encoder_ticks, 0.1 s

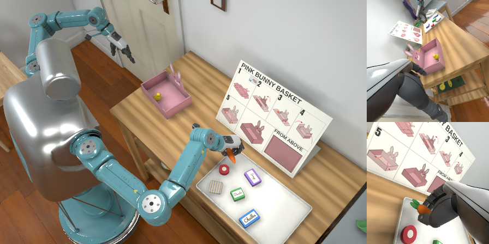R joints 108 84 -88 109 63 -68 49, 552 -464 103, 2 -1 -100, 95 -32 3, 19, tips 16 29 125, 21 63 125, 4 63 125. L joints 107 71 -80 117 107 -65 -19, 482 233 132, -1 1 -100, -42 91 1, 72, tips 15 12 123, 16 -106 123, 7 -44 75. Torso joints 154. Base. Camera 109 -930 1268, 27 49 -83, 80 -59 -8
3282,2999,1051,3291,2770,1279,2606,19,16,29,125,21,63,125,4,63,125,3267,2850,1143,3383,3270,1306,1828,72,15,12,123,16,-106,123,7,-44,75,154,0,0,2048

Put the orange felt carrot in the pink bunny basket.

3275,2980,1074,3353,2828,1301,2517,4,17,42,121,20,55,123,4,58,123,3267,2851,1143,3383,3270,1306,1828,71,15,12,123,16,-106,123,6,-44,75,154,0,0,2048
